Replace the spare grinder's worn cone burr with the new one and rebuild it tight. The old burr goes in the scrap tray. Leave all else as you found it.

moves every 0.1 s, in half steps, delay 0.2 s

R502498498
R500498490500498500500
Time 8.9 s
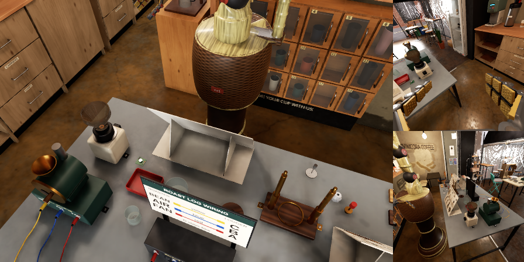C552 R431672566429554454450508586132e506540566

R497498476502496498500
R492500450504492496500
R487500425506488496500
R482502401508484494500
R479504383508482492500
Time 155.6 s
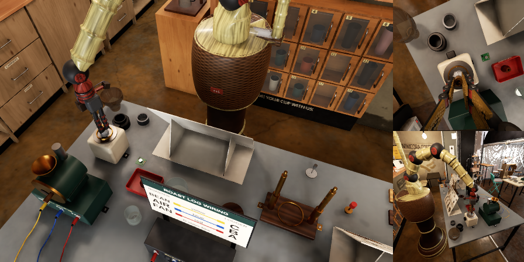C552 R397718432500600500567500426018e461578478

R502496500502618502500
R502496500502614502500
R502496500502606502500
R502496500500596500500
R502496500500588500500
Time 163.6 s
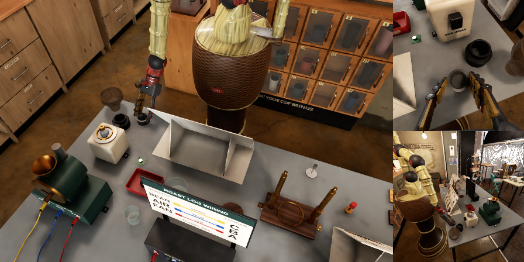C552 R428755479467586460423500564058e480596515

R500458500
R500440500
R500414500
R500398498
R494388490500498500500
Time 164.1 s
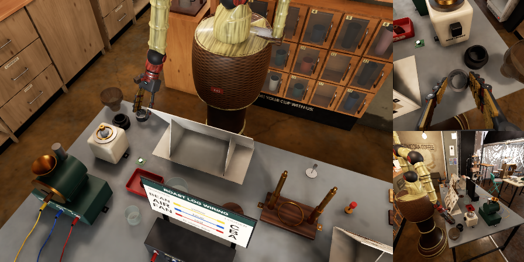C552 R428746479467586461423500564058e482590516

R487388479500496500500
R476392465500494500500
R466402450498492500500
R457414434498490498500
R447424424498490500500
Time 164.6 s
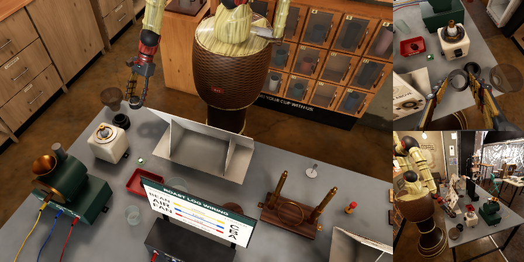C552 R425720474467586460422499562058e488568516

R442438415498490500500
R442452411498490500500
R440470407500490500500
R438484407498490502500
R446498415498492502500
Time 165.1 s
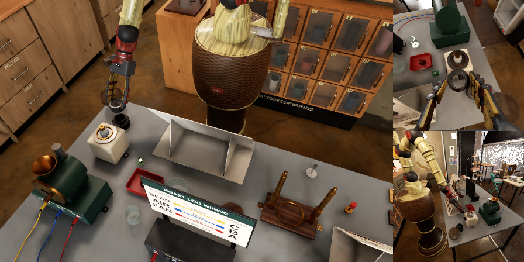C552 R411705454472586458417500555058e479556506

R457508432498494502500
R470516453
R483524473498498502500
R494530490
R502536500
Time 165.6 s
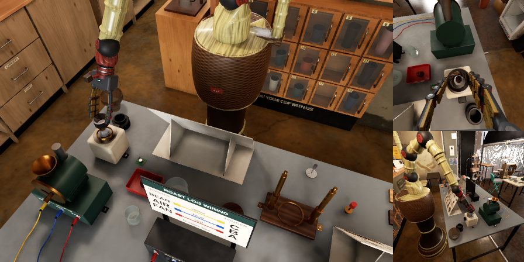C552 R399708435474586456414500551058e468561495

R504534504
R504530504
R504520502
R504512502
hold
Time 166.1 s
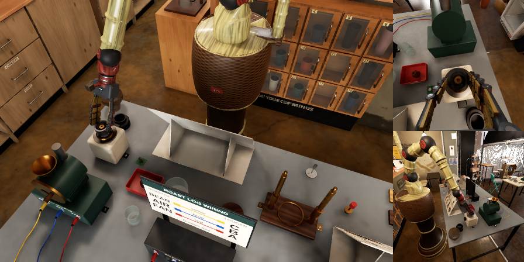C552 R398717435474586456414500550058e465569493

hold
hold
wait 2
R504498500
R504500500
R504502500
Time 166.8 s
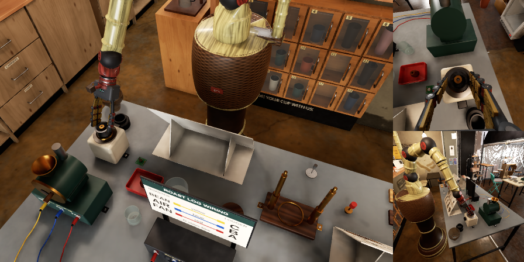C552 R398719435474586456414500550058e464571492

R504502502
R504504502
R504506502
R504506502
R504506502
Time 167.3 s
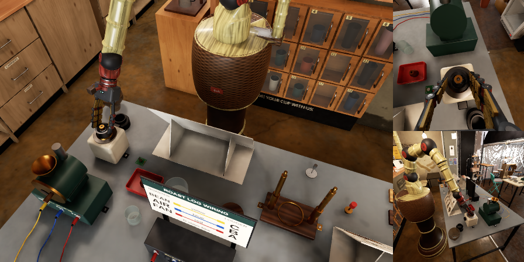C552 R398721435474586456414500550058e464572492

R502504502
R504508502
hold
R502496500500500500500
hold
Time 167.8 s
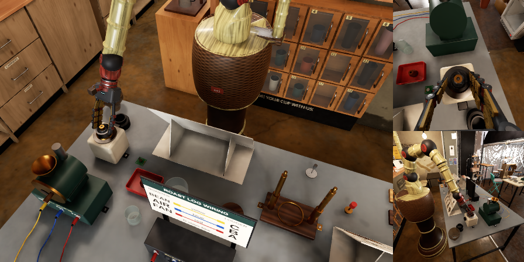C552 R398722435474585455414500550058e464574492

hold
hold
hold
hold
R506498502500500500516
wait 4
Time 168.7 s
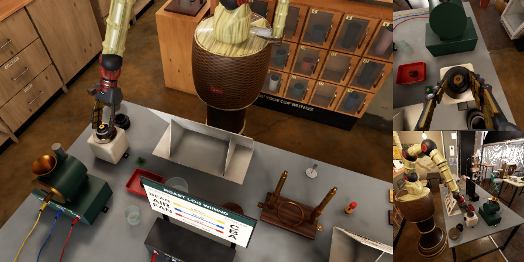C552 R398722434474586455414500551058e464574492

hold
hold
hold
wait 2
R506486506
R509474512
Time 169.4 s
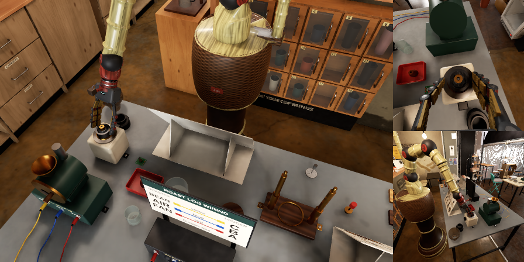C552 R398722435474586455414500551074e464574492

R513456523502500502500
R517444533504496502500
R518430545510484508500
R515426557517468515526
R509428566527446523500
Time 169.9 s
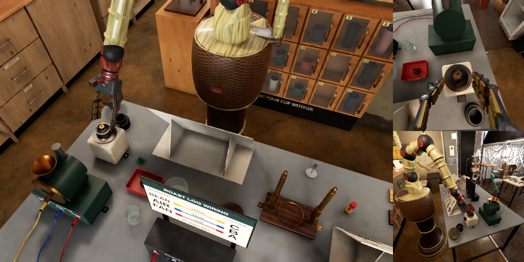C552 R401713440474586456413498549074e467567495

R503438574537426528500
R497460578543410530500
R495484578545402528500
R497518572545396526500
R499542564543394524500
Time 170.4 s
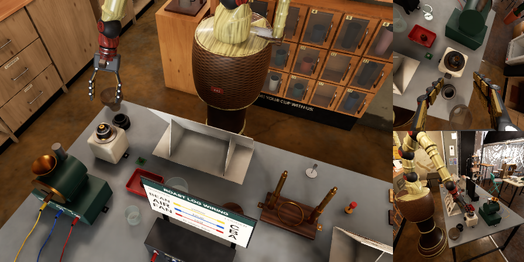C552 R402699457476591466405471489084e473551503

R502566554539392518500
R502572542535392516500
R503576526534392512500
R505574514530390509500
R504574506528390507500
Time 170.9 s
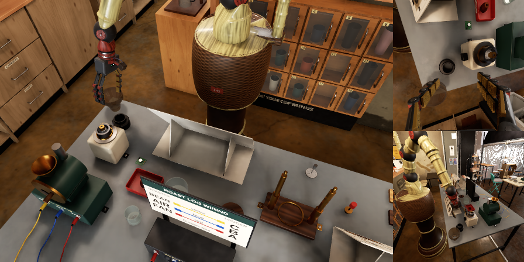C552 R400713470484597480462476411100e465557504

R504572506524390505500
R506572504522390501500
R506570504518390499500
R504564502516400497500
R502554502512414497500
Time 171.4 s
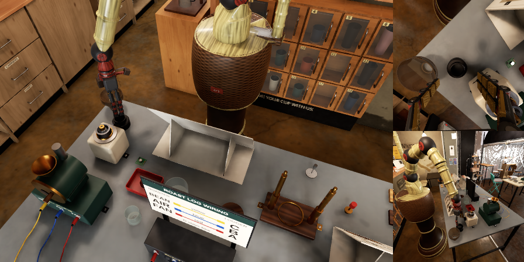C552 R401732471494600493556497417100e454572498

R502536502508438496500
R504522502504460498500
R504508502502480500500
R504500502500494500500
hold
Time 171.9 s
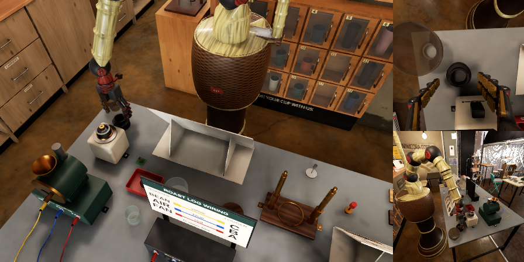C552 R401744471500600500593500463100e449584493

hold
hold
R502502500
R502508500
R504518502
R504526502
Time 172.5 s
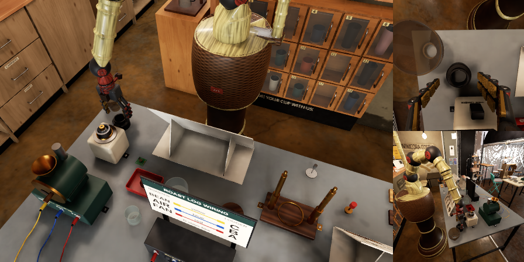C552 R401744471500600500593500464100e448584493

R502532502
R500536502
R502536502
R504530502
R502520500
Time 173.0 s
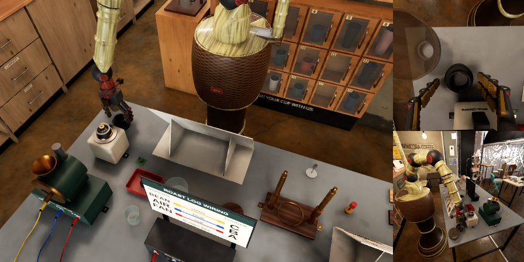C552 R401752471500600500593500464100e446591492

R502512500
hold
hold
R502496502
R504496502500500500474
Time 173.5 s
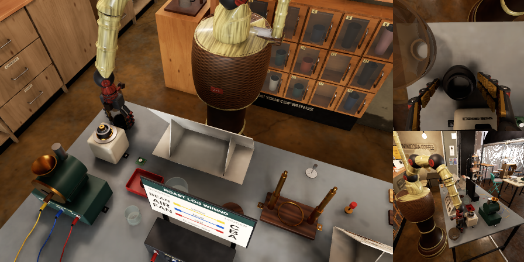C552 R401758471500600500593500464100e444596491

hold
R502496500
hold
hold
hold
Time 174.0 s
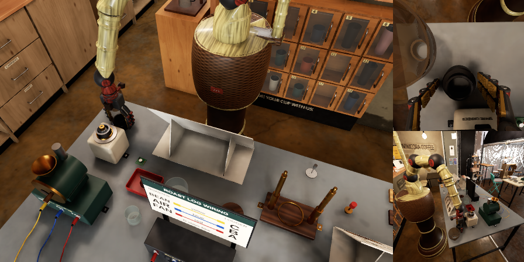C552 R401758471500600500593500464099e444595491

hold
hold
hold
hold
hold
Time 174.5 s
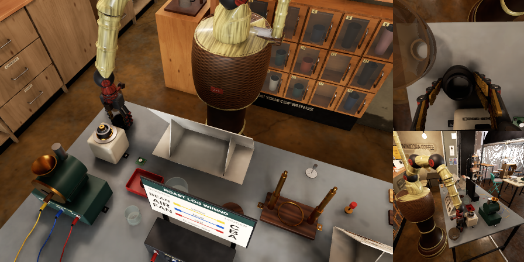C552 R401758471500600500593500464080e444595491

hold
R502488502
R502478502
R502456502500490500500
R504436500500476500500
R500410500500454500500
R502396500500434500500
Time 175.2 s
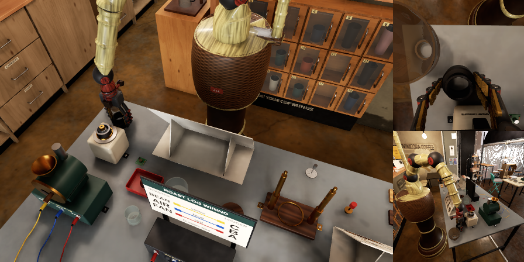C552 R401752472500600500595500468080e445592491

R500386494498414500500
R501386484500402498500
R497390468500396498500
R496400454500394498500
R495416436500394498500
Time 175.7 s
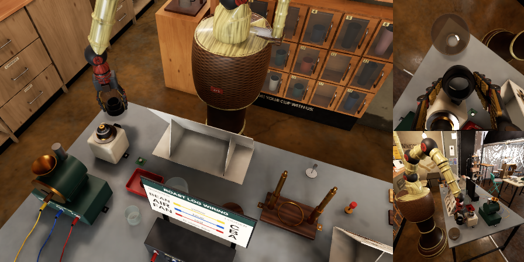C552 R401726470499600500594501535080e454573495

R495434424500394498500
R494452412498394500500
R494468408498396500500
R494484408498402500500
R494498414498410500500
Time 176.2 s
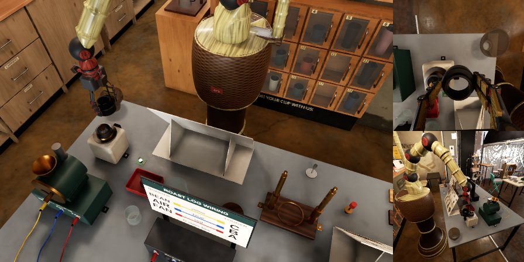C552 R399709451500600501527500596080e462565489

R495510430498428500500
R498520452498450500500
R501526476498472500500
R502526492498488500500
R504518498
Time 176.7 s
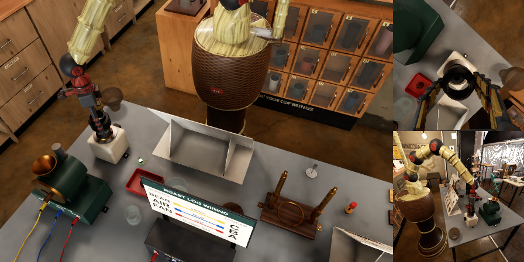C552 R397712433500600501465499594080e461572479

R504512500
hold
hold
hold
hold
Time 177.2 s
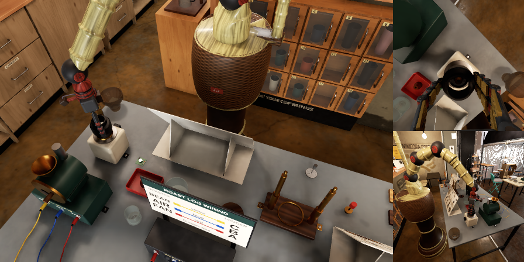C552 R397716432500600500462500593080e459576477

R504496502
R504498504
R506502504
R504506502
R504508500
R502508500
R504506502
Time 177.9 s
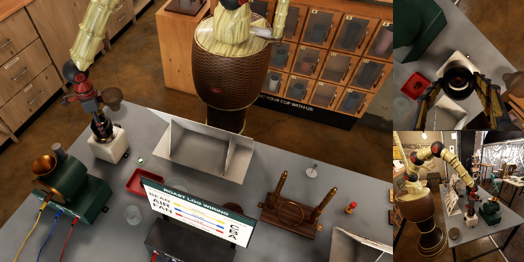C552 R397717432500600500462500593080e459576477

R504506502
R504506502
R502508502
R502508500
R502508500
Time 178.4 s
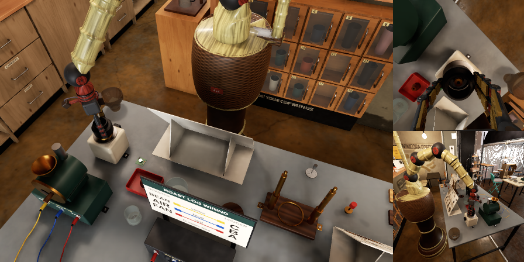C552 R397720432500600500462500593080e458578476

R502506500
R502506502
R504506502
R504510502
R504512502
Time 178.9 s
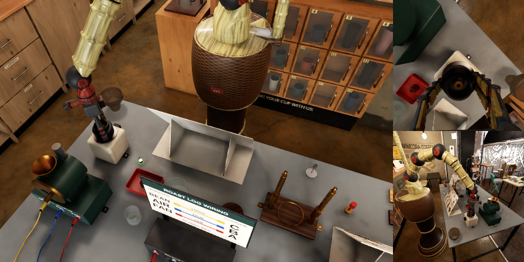C552 R397723432500600500462499593080e458580476

R504496502
hold
hold
hold
hold
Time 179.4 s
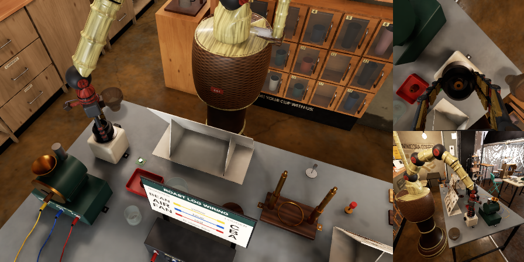C552 R397723432500600500462500593080e458580476

hold
R504498502500548500500
R504498502500598502500
R504500502500626502500
R504500502500628502500
R504500502502628500500
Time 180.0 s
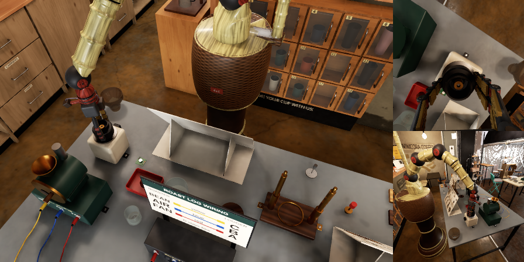C552 R397723432500600500493500600080e458580476

R504500502502628500500
R504500502502628500500
R504500502502626500500
R504500502502626500500
R504498502500626500500
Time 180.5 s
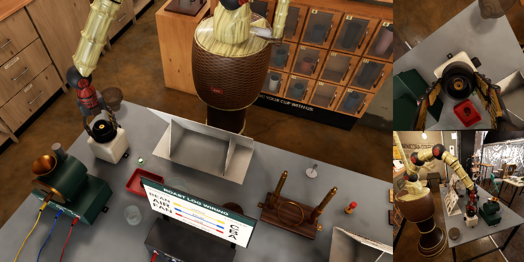C552 R397723432499600500587501549080e458580476

R504498502500628500500
R504498502500628500500
R504498502500628500500
R504498502502626500500
R504498502502626500500
